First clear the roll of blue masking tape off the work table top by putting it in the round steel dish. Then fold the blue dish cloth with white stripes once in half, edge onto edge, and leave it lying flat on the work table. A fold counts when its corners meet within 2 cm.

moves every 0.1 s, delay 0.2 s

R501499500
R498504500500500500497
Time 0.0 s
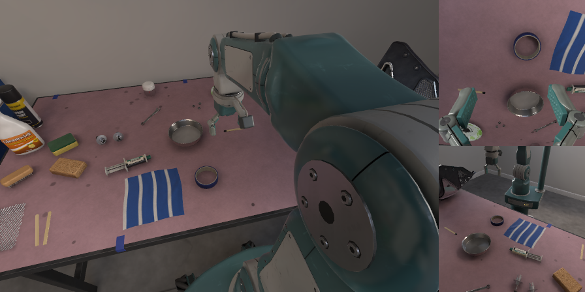C548 R503595352501600500410501456070

R494512500500500500492
R489523501
R485533502500500500493
R482539503
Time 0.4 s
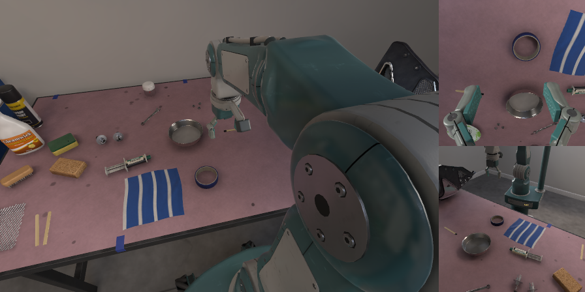C548 R501599352501600500410501456062

R481542503500500501493
R480543503
R480543503501500501493
R480543502
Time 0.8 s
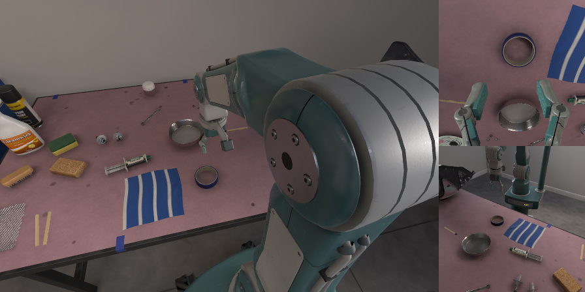C548 R493617353501600499410500456050

R480543502500501500494
R480542503
R481540503501500501497
R485532502
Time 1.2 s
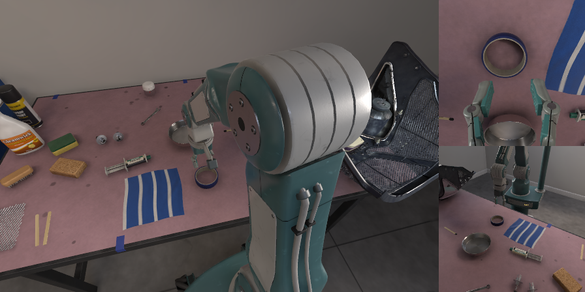C548 R483639355501600499410501457038

R490522501
R495512500
R498504500
hold
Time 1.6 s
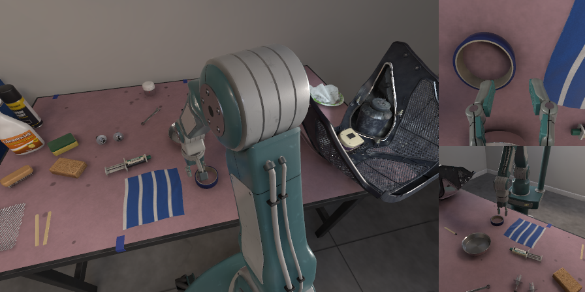C548 R478649355500600500410500457036

hold
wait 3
R502497499
hold
R502497499
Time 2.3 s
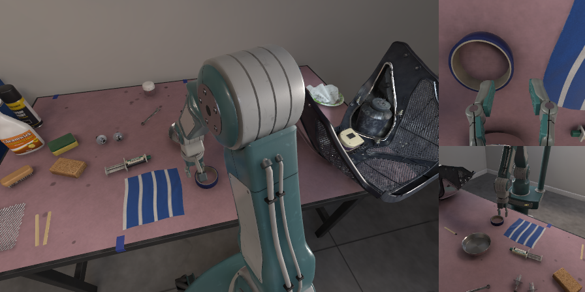C548 R477650356500600500410500457036

hold
hold
R500507500
R500516500499500500500
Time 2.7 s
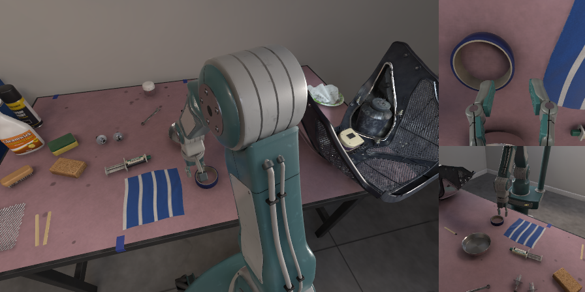C548 R478649355500600500410500457036

R500522500
R500524500
R501522499
R501517499500500500464
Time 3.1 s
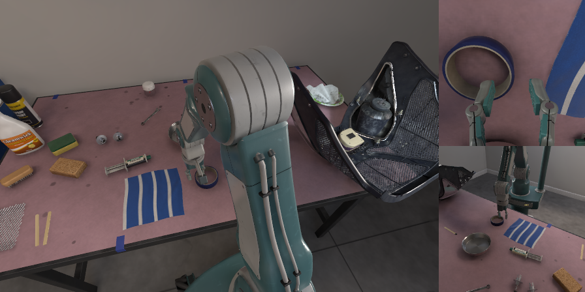C548 R477657356500600499410500457036

R501510500
hold
R501499499
R501499499
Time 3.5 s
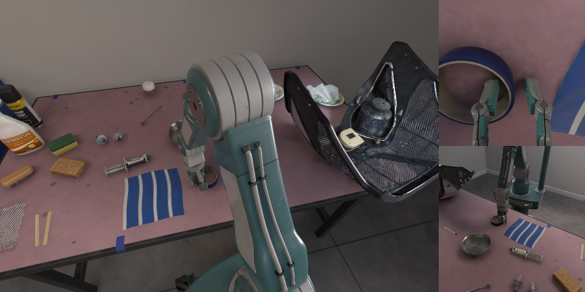C548 R477664356500600499410500457020

hold
hold
R500489502
R498478506
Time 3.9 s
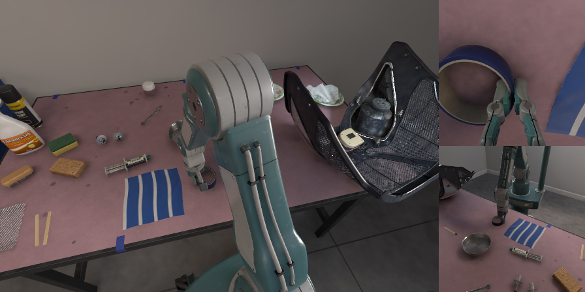C548 R477664356500600499410500457003

R495467513
R492463520
R488468531
R485477540501500500500
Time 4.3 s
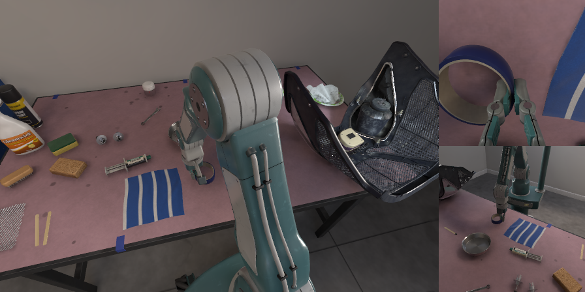C548 R476656359500600499410500457003

R483488545
R482497546
R482501547
R482501547
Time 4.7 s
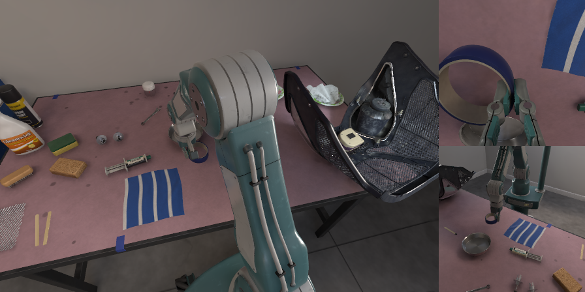C548 R470646375500600500410500457003

R482501545
R484502542
R488501533
R492500522
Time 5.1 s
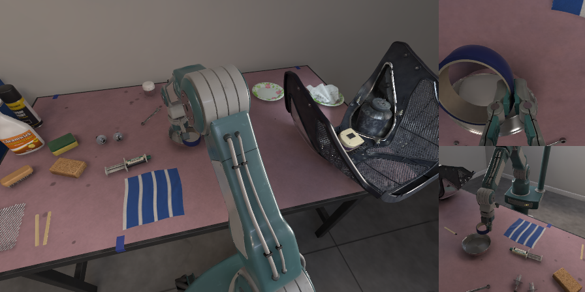C548 R460648398501600500410500457003

R496499511501500501500
hold
hold
hold
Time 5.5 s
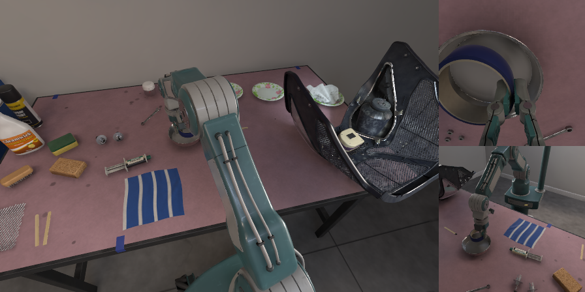C548 R457649406500600500410500457003

R497505504
R494512508
R495517508
R497517506500500500500
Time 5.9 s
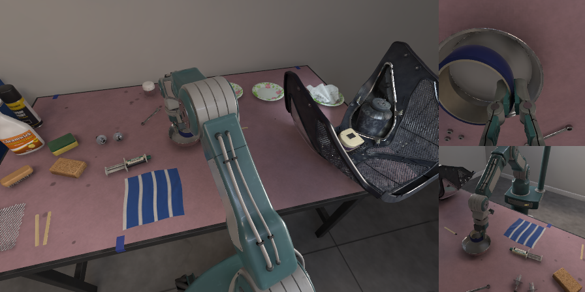C548 R456650407500600500410500457003

R499517503
R499515502500500500516
R500509501
R501504500
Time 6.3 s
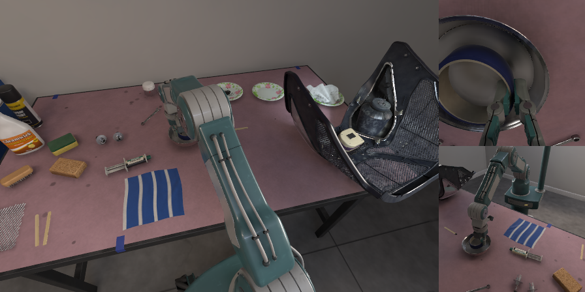C548 R455658410500600500410500457003

hold
hold
hold
hold
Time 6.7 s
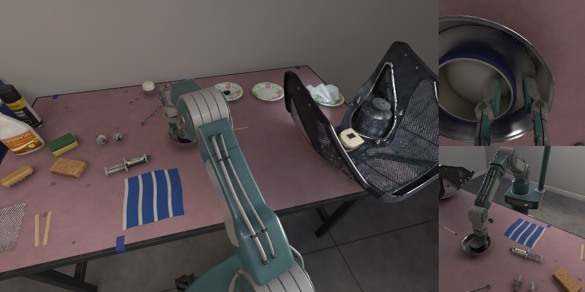C548 R455661410500600500410500457022

hold
R501488497
R501476494
R501465488
R502462480500501500500
R503475465500504500500
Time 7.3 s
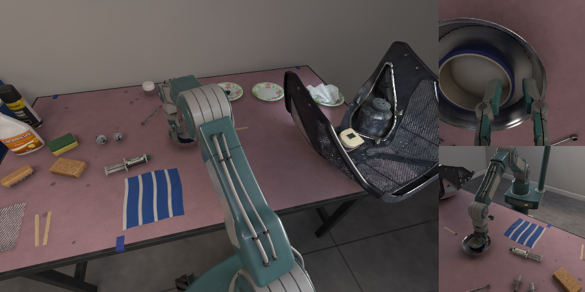C548 R455654408500600500410500457022

R503493453500507500500
R503504448500508500500
R504507448499508500503
R503509449499508500500
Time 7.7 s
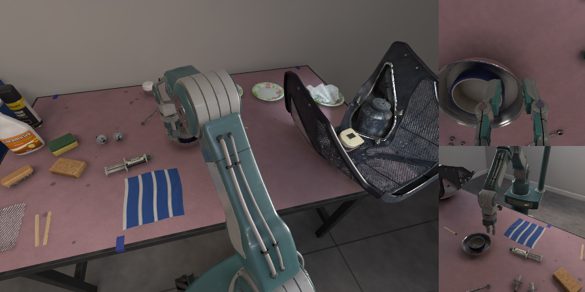C548 R455647392500600501407500463022

R503508453500508500500
R503506463500506500500
R503503474499504501500
R502501486
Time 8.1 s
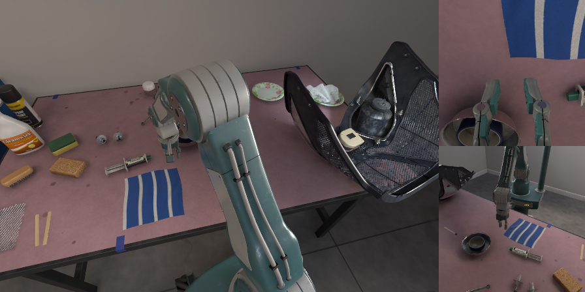C548 R456651370500600501403500475025

hold
hold
hold
hold
R501500501
